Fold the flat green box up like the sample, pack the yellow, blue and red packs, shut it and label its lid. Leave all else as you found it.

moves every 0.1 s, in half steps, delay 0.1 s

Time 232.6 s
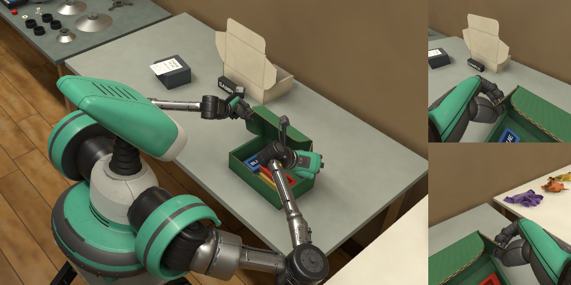C542 R573772528521573565596499471000t517542624i524556626m506554622r490543556l478541551e553757423 L533773576568573508510501401000t516456624i523441625m506444624r490457556l478458551e424757573

R459534505514518483500m500499500e489528522 L494536461514482483500
R461546496518510479500e489530501 L489548464517490477500e493532489
R465554491519502474500t500514495m500499501e486534486 L485558469519496474500e478532489
R474556491519498474500e486532480 L487558476519500477500t497488495i498511497m500502499
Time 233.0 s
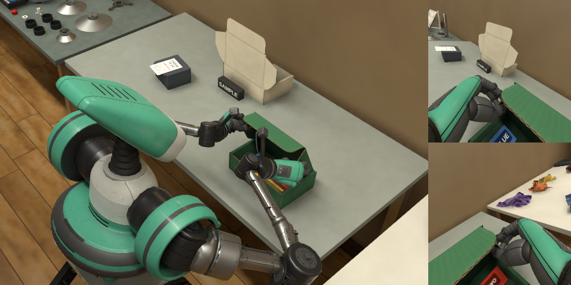C542 R566779526539558571591489459000t518541624i525558626m506553622r490543556l478541551e551763423 L530780570578557525522512403000t518456624i524439625m506444624r490457556l478458551e423764570

R480550493517496480500 L490552481517504480500
R484536497510496488500 L496538486510504488500
L501520493
hold
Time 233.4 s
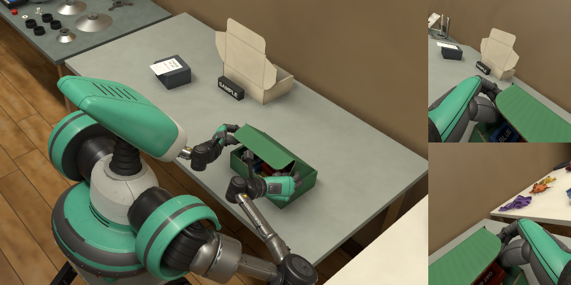C542 R563785524545546577589483458000t518541624i525558626m506553623r490543556l478541551e549767420 L528786568584546529524518405000t517456624i524438626m506444624r490457556l478458551e420768569

R498506506t498514495
Lt496488494
Rt499507498i498492498
Rt501500500i500499500
R498504506497498500500t500499500i500501500m500501500 Lt496488495i498512496m500501500
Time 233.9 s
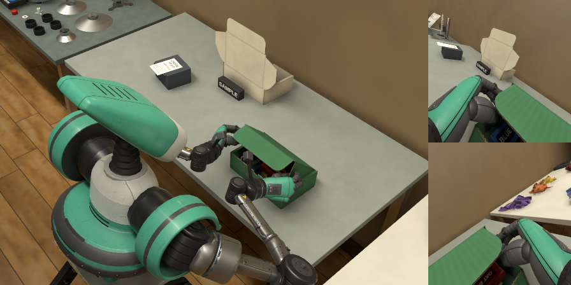C542 R563785524545546577589483458000t518541624i524559627m506553623r490543556l478541551e549767420 L528786568584546529524518404000t517456623i524438626m506444624r490457556l478458551e420768569

R499504507t500498500i500501500m500502500
Rt499498499i499501499m500503500
Rt500497500i499501499m500504500
Rt499491500i499506498m500510501r500498503l500500502
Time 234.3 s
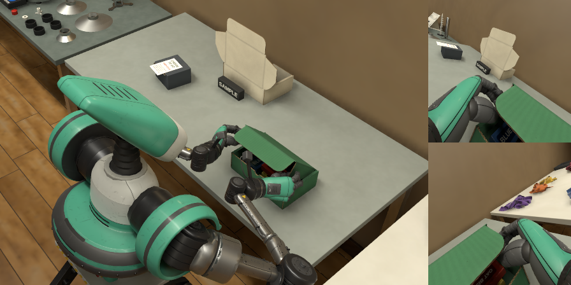C542 R563786525545546577589483458006t518538624i525563627m506555623r490543556l478541551e549767421 L528786568584546529524517404000t516457623i524439625m506444624r490457556l478458551e420768569

Rt498485500i499511497m500516502r500497504l500499503
Rt498482500i499516497m500520502r500498507l501498506
Rt498481500i499520497m500520501r500500504
Rt499481500i500516500m500519501r500500503l500500503 Li498512496m501500500
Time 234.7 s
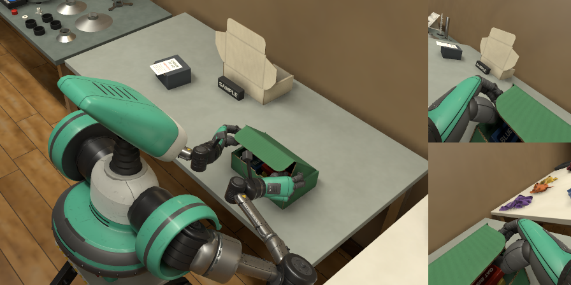C542 R563786525544547577589483459038t516522624i523577624m506574625r490540561l479540555e549767421 L528786568584546529523517404000t516457624i524439625m506444624r490457556l478458551e420768569

Rt499485500i500510501m500513500r500500502l500500502
Ri501503502m500506500r500500502l500500502
Rr500500502l501499502
Rr500500502
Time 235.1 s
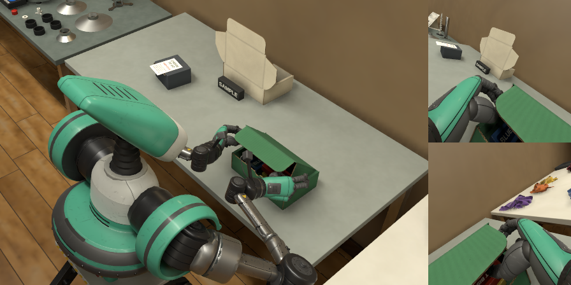C542 R563786525544547576589483459069t515505624i524590625m506589625r490541564l478539558e549767421 L528786568584546529523517404000t516457624i524440625m507444624r490457556l478458551e420768569

hold
hold
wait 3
R492500491 Lt495487495i498513496m500499501
R478500473e491514477
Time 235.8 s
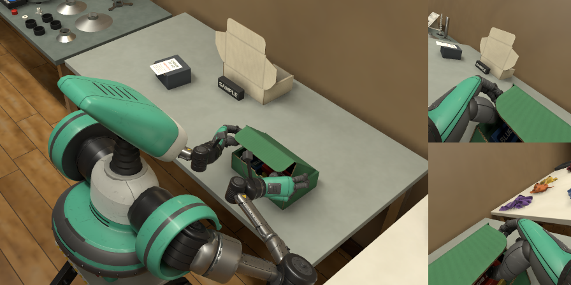C542 R562786524544547576589483459070t515504624i524589625m506589625r490541566l479539559e549767420 L528786568584546529523517404001t516457624i524440625m507443624r490457556l478458551e420768569

R470500461e483524464 Lt497487495i498511497m499504498
R467500459e481526463
R480498459e487514463
R502494460 Lt496486494i498512496m500502499
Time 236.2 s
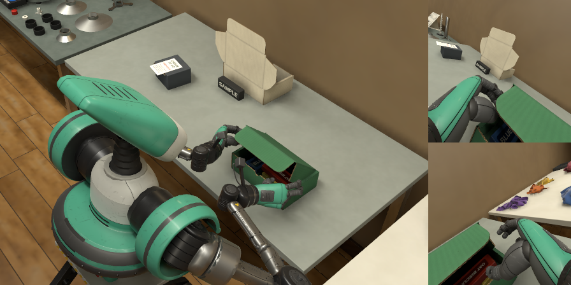C542 R556786516544547576589483459070t515504624i524589625m506589625r490541566l479539559e545772412 L528786568584546529523517404000t516457624i524440626m506445624r490457556l478458551e420768569

R521488460
R524488460
R524488460
R524490460
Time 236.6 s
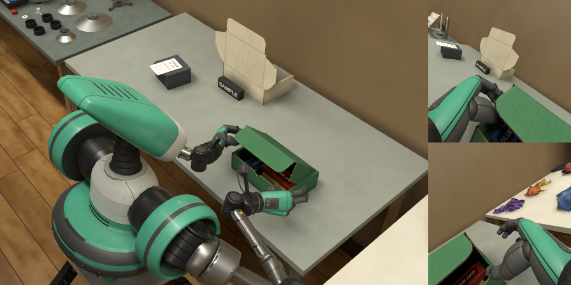C542 R561783507544547576589482459070t515504624i524589625m506589625r490541566l479539559e546767402 L528786568584546529523517404000t516457624i524440626m506445624r490457556l478458551e420768569

R522492471500498503500
R518496494498494506500
R519500511495488512500
R524502521496482517500
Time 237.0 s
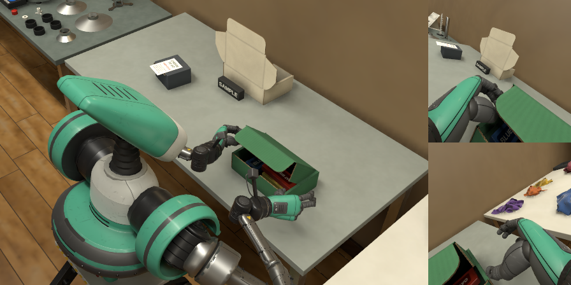C542 R565783505538550578592486464070t515504624i524589625m506589625r490541566l479539559e546762396 L528786568584546529523517404000t516457624i524440626m506445624r490457556l478458551e420768569

R529500525496480520500e510466488
R532500527493478523500
R534502531493476523500
R534502531493474523500 Lm500501500
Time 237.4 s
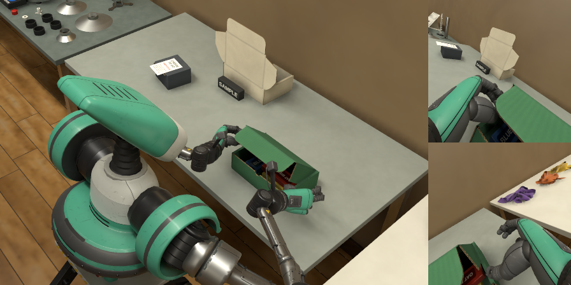C542 R571783511516558580598501480070t515504624i524589625m506589625r490541566l479539559e548756394 L528786568584546529523517404000t516457624i524440626m506445624r490457556l478458551e420768569

R534500531494474526500
R535502530494476526500
R535502533493476523500
R535502533493474523500
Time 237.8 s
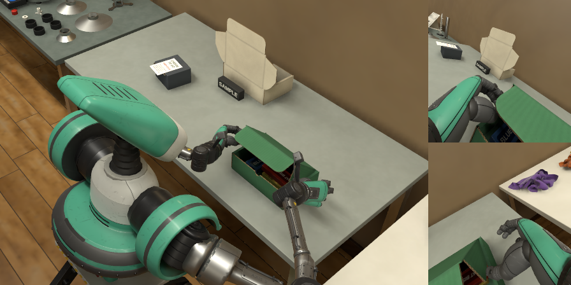C542 R577784518490562578598518498070t515504624i524589625m506589625r490541566l479539559e550752396 L528786568584546529523517404000t516457624i524440626m506445624r490457556l478458551e420768569

R534502531493474523500
R534504531495476525500
R532504533495476525500e515490550
R534504534493476523500
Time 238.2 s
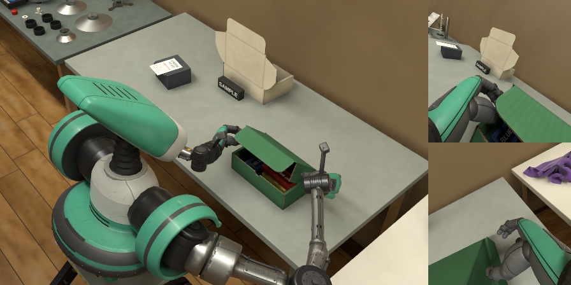C542 R583785525464561571592536515070t515504624i524589625m506589625r490541566l479539559e554751405 L528786568584546529523517404000t516457624i524440626m506445624r490457556l478458551e420768569

R534502534493476523500
R532506533492476525500
R525506535493476523500 Lt495487494m500500499
R516506540494478519500
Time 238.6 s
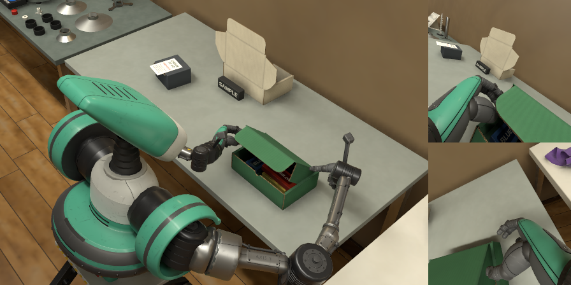C542 R589785532441555559580553529070t515504624i524589625m506589625r490541566l479539559e555751422 L528786568584546529523517404000t516457624i524440626m506444624r490457556l478458551e420768568

R501506543495484515500
R486506544497490510500 Lt497487495i498511496m500503499
R478506542498494506500
R473506535 Lt496487495m500501500
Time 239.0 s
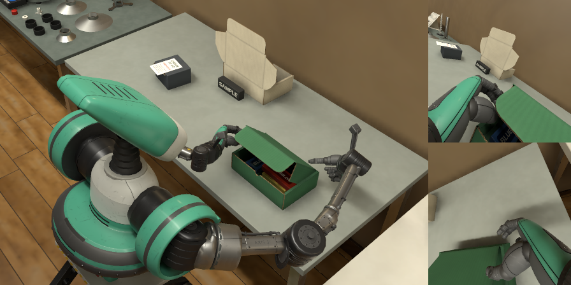C542 R587786542431551552571561536070t515504624i524589625m506589625r490541566l479539559e554751437 L528786568584546529523517404000t516458624i524441625m506445623r490457556l478458551e420768568

R472512524 Lt496486494i497512496
R470520511
R475520502
hold
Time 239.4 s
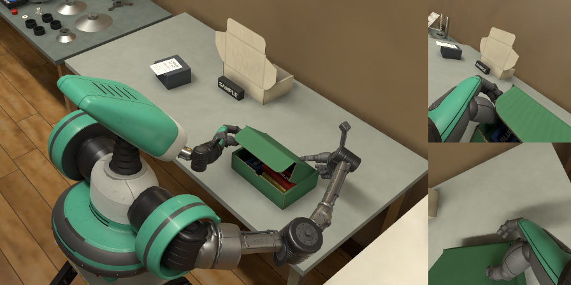C542 R581789545431551552571561535070t517504624i524589625m506589625r490541566l479539559e553753437 L528786568584546529523517404000t515458624i523441625m506445623r490457556l478458551e420768568

hold
R497504500500500500500
Rt497501500
Lt498493497i500506498
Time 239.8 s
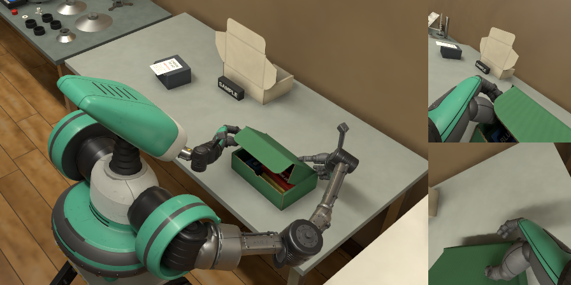C542 R580790545431550552571561535070t517504624i524589625m506589625r490541566l479539559e553753437 L528786568584546529523517404001t515459624i523440626m506445623r490457556l478458551e420768568

R500502500t496501500 Lt501500500i500500501m500501500
Lt500501500i500499500m500499500
Rt495501500 Lt500501500i499498500m500498500
Lt499502500i500498499m500497500
Lt499503500i500498500m500496500
Lt499512500i500491500m500490501r500502503l500501503
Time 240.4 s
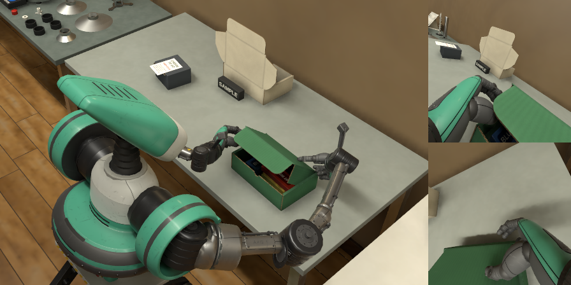C542 R580790545431550552571561535070t516504625i524589625m506589625r490541566l479539559e553753437 L529787568584547528522517404006t515461624i523437625m506442623r490457556l478458551e420768568

Rt495502499 Lt500517500i500487500m500485501r500503504
Lt500518500i500486500m500483502r500502506l501502506
Rt494502499 Li501492500m500490501r500500504l500501503
Lt500507500i501498500r500500503
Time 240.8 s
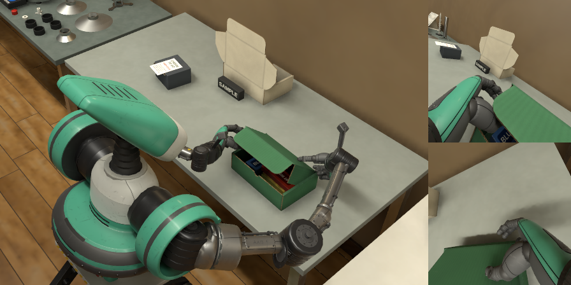C542 R580790545431550552571561535070t516504624i524589625m506589625r490541566l479539559e553753437 L529787568584547528522517404040t515479624i523423626m506425625r490460562l479460556e420768568

Rt494503500 Lr500500502l500500502
Lr500501503
Li500501500r500500502
Lr500500502l501500502
Rt494503500
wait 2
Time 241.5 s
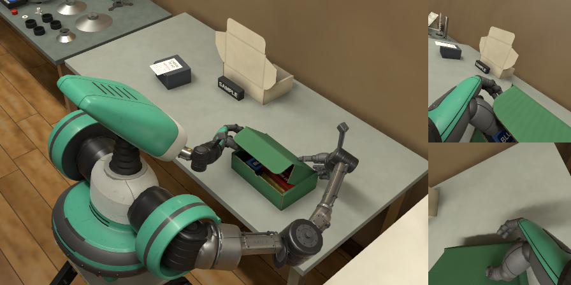C542 R580789545431550552571561535070t515504624i524589625m506589625r490541566l479539559e553753437 L529787568584547528522517404043t515482624i524424626m506424625r490460566l479461559e420768568

L490500494
L470500485
L456500478
L453500475
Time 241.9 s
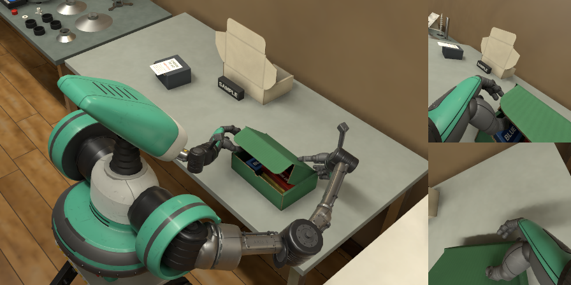C542 R580789545431550552571561535070t515504624i524589625m506589625r490541566l479539559e553753437 L523787565584547528522518404043t515482624i524424626m506424625r490460566l479461559e416768569

L457496489e467490508
Rt494503500 L461492512e461478512
L465490525e456474512
L466490531
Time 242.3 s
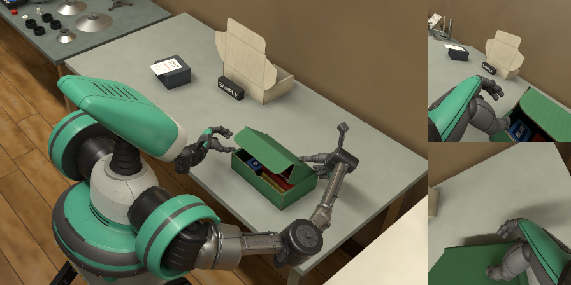C542 R580789545431550552571561535070t515505625i524589625m506589625r490541566l479539559e553753437 L514785566584547528522518404043t515482624i524424626m506424625r490460566l479461559e408764570

L466488531
L466488531
L475486523502502501500
R497508495 L491482511503506505500
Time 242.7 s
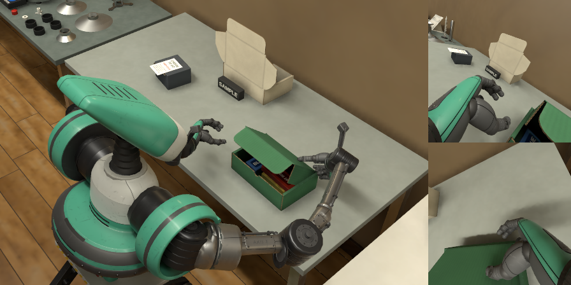C542 R580789545431550552571561535069t515505625i524589625m506589625r490541566l479539559e553753437 L507783572584547528521518404043t515482624i524424626m506424625r490460566l479461559e398759572

R495510493 L506474502505512512500
R497510495 L514464499509518518500
R497510495t494502499 L516458500510520522500
R497510495 L516452500510522525500
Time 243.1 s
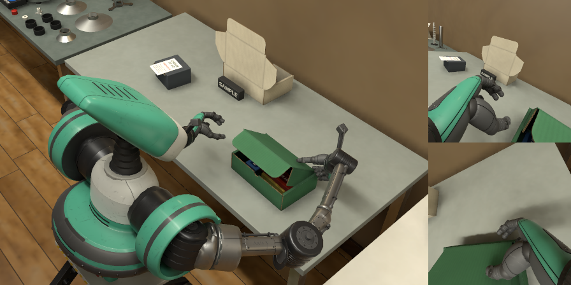C542 R579791544431550552571561535069t515505625i524589625m506589625r490541566l479539559e553754436 L509776572580556521508525404043t515482624i524424626m506424625r490460566l479461559e396754573

R498508496 L516450500512524526500
L517448499512526526500e499460510
L519454493510524525500e507466511
R500504497 L521460484510522522500
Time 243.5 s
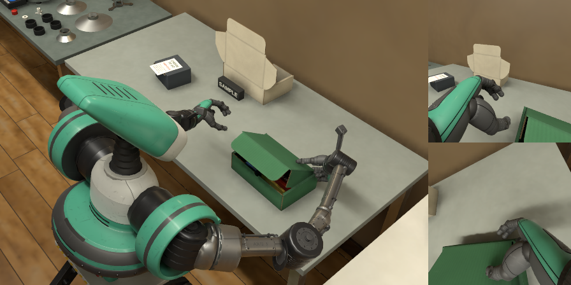C542 R579791544431550552571561535069t515505624i524589625m506589625r490541566l479539559e553754435 L513766572571569513485533407043t515482624i524424626m506424625r490460566l479461559e397746575

L527472468510520519500
L530486449508518515500
Rt493502500 L536500430508516509500
L539512415506514505500e575520501
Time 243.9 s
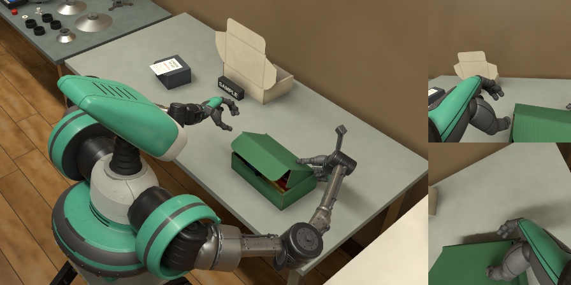C542 R579791544431550552571561535069t515505624i524589625m506589625r490541566l479539559e553754435 L519763561564577508468536412043t515482624i524424626m506424625r490460566l479461559e407747577

L541518406506512502500e585522496
L542518404506512502500e588526489
Rt493501499 L542520404505512504500e591528483
Re503496497 L542520404505512504500e589524476
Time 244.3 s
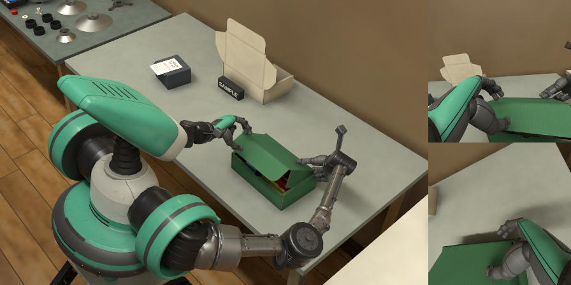C542 R579791544431550552571561535069t515505625i524589625m506589625r490541566l479539559e553754435 L527767543563578506460538417043t515482624i524424626m506424625r490460566l479461559e421751576

L539518407504512501500e586520470
L536516415504512501500e577516468
L530516428503510503500e563514469
L523510446503508503500e546508474
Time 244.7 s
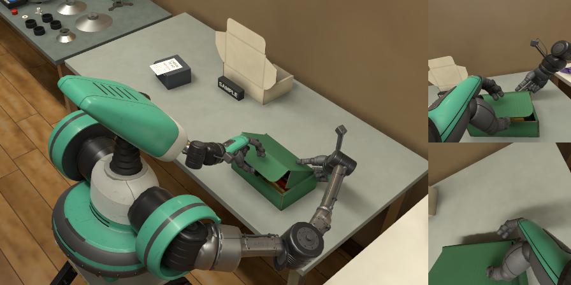C542 R579791544431550552571561535070t514505624i524589625m506589625r490541566l479539559e553754435 L536771522561579503452540422043t515482624i524424626m506424625r490460566l479461559e443756568

Rt495502500 L513506466e527504484
L506502487
hold
hold
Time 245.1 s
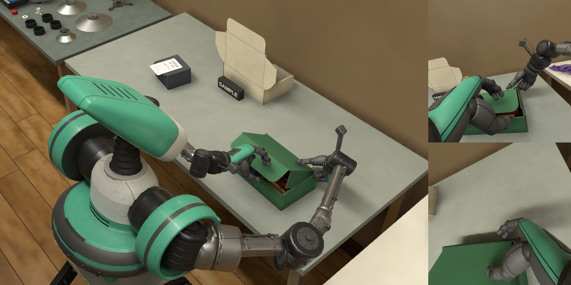C542 R579791544431550552571561535069t514505624i524589625m506589625r490541566l479539559e553754435 L538772518561579502450540423043t515482624i524424626m506424625r490460566l479461559e447756565

L501516498
Rt496501500 L503532497
L504538495
R500504497 L505536497
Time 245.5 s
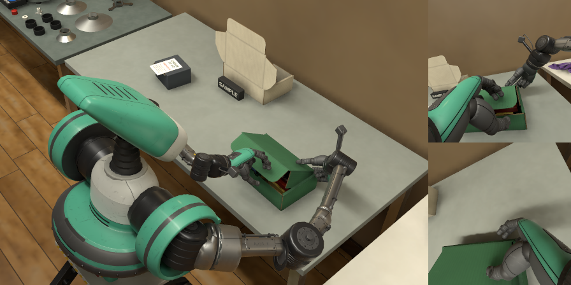C542 R579791544431550552571561535069t514505625i524589625m506589625r490541566l479539559e553754435 L539778517561579502450540423043t515482624i524424626m506424625r490460566l479461559e446759565

R498502490 L507530501
R499502483t496501500 L510524506e497502500
R499502486 L512524510e496500502
L512526510e496504502
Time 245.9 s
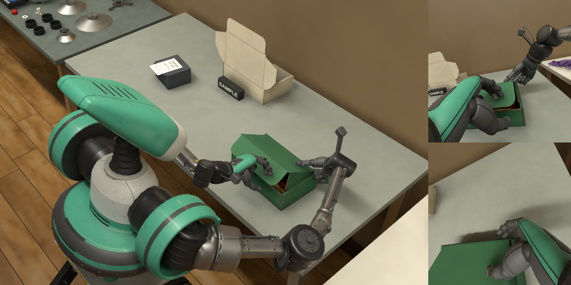C542 R579791542431551552571561535068t515506625i524589625m506589625r490541566l479539559e554754432 L541784518561579502450541423042t515482624i524424626m506426625r490460566l479461559e446761564

R498504496 L514528512
Rt496499499 L515524513m500497501
R500504497 L517518514
Rt497499499 L518514516
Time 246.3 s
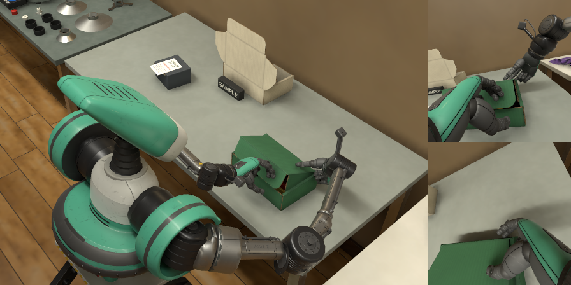C542 R578792542431551552571560535069t514506624i524589625m507590625r490541566l479539559e554754432 L543788520561579502450541423042t515482624i524424626m506427625r490460566l479461559e445762564

Rt498499499 L520514517m500495502
R498504499501500498500 L521510515m500494502
Rt499499500m499496501 L515508510m500493502
Rm499495501 L509504505m501492502
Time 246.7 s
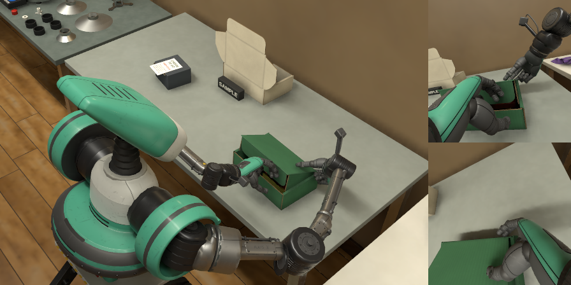C542 R579792541432551553572559536071t514505624i524589625m507592625r490541566l479539559e554754431 L546790523561579503451541423041t515482624i524424626m506428625r490460566l479461559e445762563

Lm501491501
Rt498499500m498494500 Lm501491501
L505502504m501491501
R496508499501500498500m498493500 L502510501m500491501
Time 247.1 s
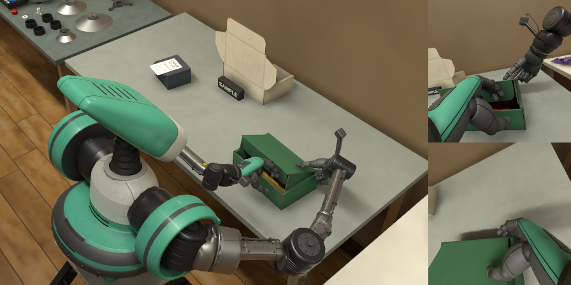C542 R579792541432551553572559536071t515505624i524589625m507592625r490541566l479539559e554754431 L546790523561579503451541423042t515482624i524424626m507426625r490460566l479461559e445763563

R493512496504500495500t498499500 L498518499m500491501e497500500
R490514497505498494500m498493500 L497518497
R490514497505498491500m498493500 L495512496500502500500
R490514497505500491500t496500500 L493508496
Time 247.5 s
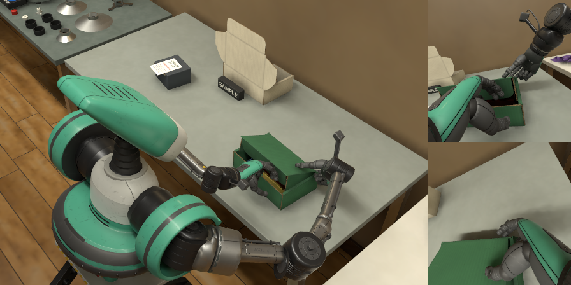C542 R579792541435552555575554539071t517503624i524589625m507589625r490541566l479539559e554756428 L545794522561579503451541423044t515482624i524424626m506422626r490460566l479461559e445763563

R490516497504500493500t495501500 L491504495m500496500
R490518497505500491500t494502500 L491502492
R490520497506500490500t492503500 L491498492m501497500
R490524497506498490500t491504500 L487482497
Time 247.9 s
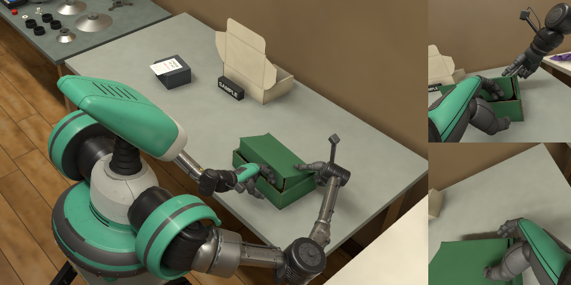C542 R578793541438553558578547541072t519501624i524589625m506587625r490541566l479539559e553757424 L543795520561579502450541423044t515482624i524424626m506423625r490460566l479461559e444764563

R490526497506498490500t490505500 L479466506
R493528496508500488500t489506500m499497500 L469454518502502501500m501496501e474474528
R494526498508500488500t489507500 L458452530500506503500m500501500e458464537
R497518497m499498499 L451456548502510504500m499504500e431460544
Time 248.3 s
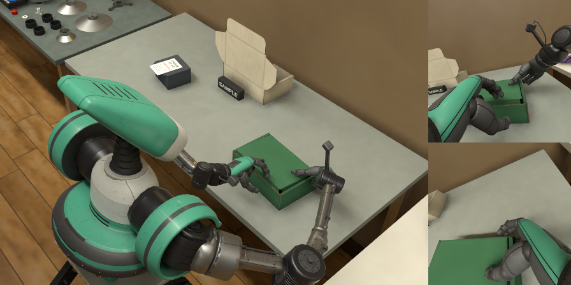C542 R577797541442554561581538544071t514502624i524589625m506587625r490541566l479539559e552760421 L536786524561580502449541425045t515482624i524424626m507420626r490460566l479461559e438760568

R500514497t493507500 L450464562503512505500m499504499e410456544
R500512497m499499500 L451472576505514507500e394450538
R501508496m499499500 L453482586506516508500e384448528
R509486487 L458484590508514506500m500501500e386450516
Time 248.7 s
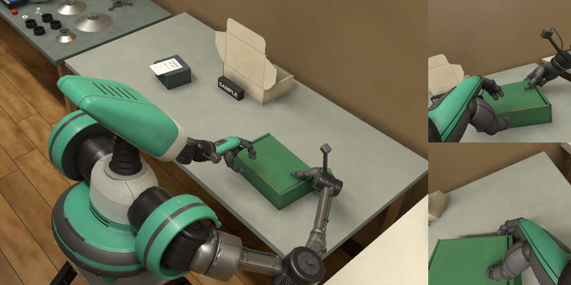C542 R577798541442554561581538544070t514503625i524589625m506588625r490541566l479539559e552760421 L525780540557582499439541432043t515482624i524424626m506424625r490460566l479461559e416749576

R518462476t496503500i500499500m500498500 L463480592509512505500
R525442471t502504500i500497500m501497500r500500499 L472476594509510505500
R522442474501500498500t506497500i499500500m501502500r500499500 L476476593507508504500
R513464485i500501500 L479476590507506504500
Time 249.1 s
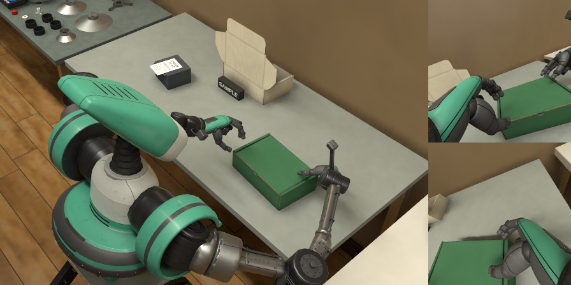C542 R581788535443555561582537544064t513508625i524587625m506586625r490540565l479539559e554756416 L518775560554584500432543440043t515482624i524424626m506424625r490460566l479461559e396741576

R504486495r500500501 L482480582507504504500
L487484565
L491488545504502501500
L496492523
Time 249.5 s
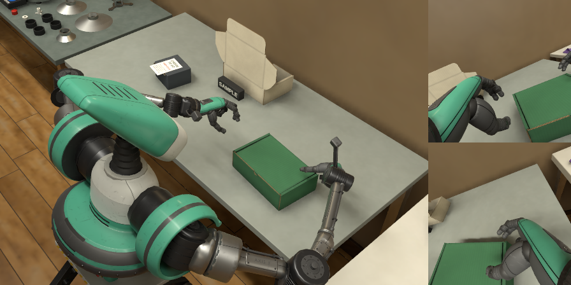C542 R582786535443555561582537544069t515505625i524589625m506589625r490540566l479539559e554756416 L515772574552585502430544443043t515482624i524424626m506424625r490460566l479461559e389737574

L499498507
hold
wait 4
L500500497
hold
